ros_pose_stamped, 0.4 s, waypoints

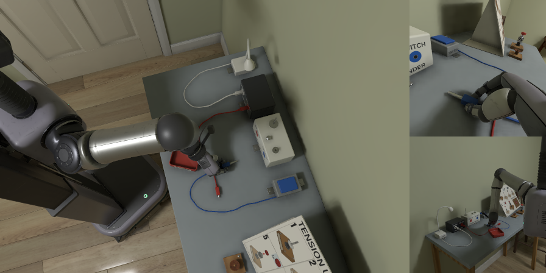R 367 -403 13, 51 -26 -82, -45 -89 0, 3, tips 13 28 104, 14 50 106, 5 37 55, -8 34 49. Base. Camera 166 -579 1154, 19 25 -95, 71 -70 -4
pose: {position: {x: 0.3667, y: -0.4031, z: 0.0129}, orientation: {x: 0.928, y: -0.220, z: 0.293, w: 0.068}}
gripper: {position: 0.0026}
thumb: {thumb_x: 0.0128, thumb_y: 0.0283, thumb_z: 0.1043}
index: {index_x: 0.0138, index_y: 0.0502, index_z: 0.1055}
middle: {middle_x: 0.0054, middle_y: 0.0369, middle_z: 0.0550}
ring: {ring_x: -0.0083, ring_y: 0.0340, ring_z: 0.0492}
base: {forward: 0.0000, left: 0.0000, turn_left: 0.000}

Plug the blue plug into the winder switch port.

pose: {position: {x: 0.3912, y: -0.4200, z: 0.0518}, orientation: {x: 0.917, y: -0.267, z: 0.285, w: 0.083}}
gripper: {position: 0.0000}
thumb: {thumb_x: 0.0139, thumb_y: 0.0381, thumb_z: 0.1015}
index: {index_x: 0.0151, index_y: 0.0402, index_z: 0.1023}
middle: {middle_x: 0.0054, middle_y: 0.0379, middle_z: 0.0530}
ring: {ring_x: -0.0083, ring_y: 0.0350, ring_z: 0.0472}
base: {forward: -0.0001, left: 0.0000, turn_left: 0.000}
